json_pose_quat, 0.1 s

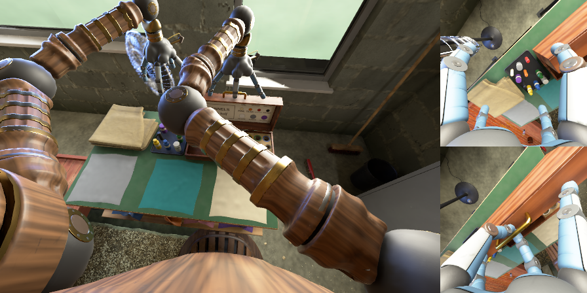R 727 -21 1095, -13 0 -99, -99 4 13, 0, tips 0 -9 178, 128 0 172, 0 4 175, -115 0 177. L 787 301 1120, 0 0 -100, 0 -100 0, 195, tips 0 110 179, 110 0 179, 0 -110 179, -110 0 179. Camera 105 6 1632, 53 4 -85, 7 -100 0
{"right": {"position": [0.727, -0.021, 1.095], "rotation": [0.047, 0.691, -0.720, -0.046], "gripper": 0.000, "thumb": [0.000, -0.009, 0.178], "index": [0.128, 0.000, 0.172], "middle": [0.000, 0.004, 0.175], "ring": [-0.115, 0.000, 0.177]}, "left": {"position": [0.787, 0.301, 1.120], "rotation": [0.000, 1.000, 0.000, -0.001], "gripper": 0.195, "thumb": [0.000, 0.110, 0.179], "index": [0.110, 0.000, 0.179], "middle": [0.000, -0.110, 0.179], "ring": [-0.110, 0.000, 0.179]}}

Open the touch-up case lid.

{"right": {"position": [0.732, -0.021, 1.095], "rotation": [0.047, 0.691, -0.720, -0.051], "thumb": [0.000, 0.012, 0.163], "index": [0.129, 0.000, 0.171], "middle": [0.000, -0.022, 0.155]}, "left": {"position": [0.787, 0.300, 1.120]}}
